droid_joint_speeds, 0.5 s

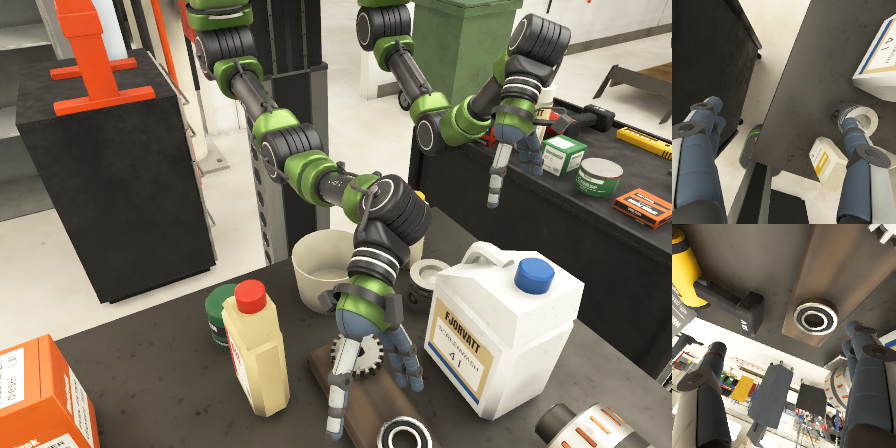R joints 0 69 40 -53 -66 -97, 920 -326 1101, 53 -20 -83, -24 90 -37, 126, tips 0 -75 145, 12 74 147, -12 74 147. L joints -7 60 86 34 -112 133, 714 95 1169, 20 6 -98, 29 -96 0, 126, tips 0 75 145, 12 -74 147, -12 -74 147. Torso joints 544. Camera 1165 -509 1601, -70 37 -61, 48 88 -1

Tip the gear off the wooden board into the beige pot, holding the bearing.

[0.03, 0.03, 0.12, 0.34, -0.64, 0.09, 0.00, 0.000, 0.000, 0.000, 0.000, 0.000, 0.000, 0.000, 0.000, 0.000, 0.00, 0.00, 0.00, 0.00, 0.00, 0.00, 0.00, 0.000, 0.000, 0.000, 0.000, 0.000, 0.000, 0.000, 0.000, 0.000, 0.000]
